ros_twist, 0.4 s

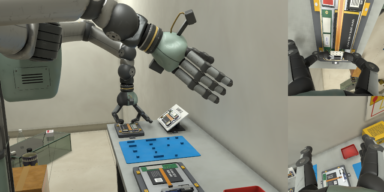R 441 -485 1189, 86 -9 -50, -29 -90 -33, 126, tips 0 -75 145, 23 74 147, 0 74 147, -23 74 147. L 419 286 873, -2 1 -100, -99 10 2, 33, tips 0 26 129, 23 -100 131, 0 -24 131, -23 -95 136. Base. Camera 82 -1180 1298, 27 94 -20, 96 -28 -4

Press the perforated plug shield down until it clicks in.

right_twist: {linear: {x: 0.000, y: 0.000, z: 0.000}, angular: {x: 0.00, y: 0.00, z: 0.00}}
right_gripper: {position: 0.126}
right_thumb: {thumb_x: 0.000, thumb_y: 0.000, thumb_z: 0.000}
right_index: {index_x: 0.000, index_y: 0.000, index_z: 0.000}
right_middle: {middle_x: 0.000, middle_y: 0.000, middle_z: 0.000}
right_ring: {ring_x: 0.000, ring_y: 0.000, ring_z: 0.000}
left_twist: {linear: {x: 0.000, y: -0.001, z: 0.015}, angular: {x: 0.00, y: 0.00, z: 0.00}}
left_gripper: {position: 0.033}
left_thumb: {thumb_x: 0.000, thumb_y: 0.000, thumb_z: 0.000}
left_index: {index_x: 0.000, index_y: -0.004, index_z: -0.003}
left_middle: {middle_x: 0.000, middle_y: 0.000, middle_z: 0.000}
left_ring: {ring_x: 0.000, ring_y: -0.006, ring_z: -0.003}
cmd_vel: {linear: {x: 0.000, y: 0.000}, angular: {z: 0.000}}
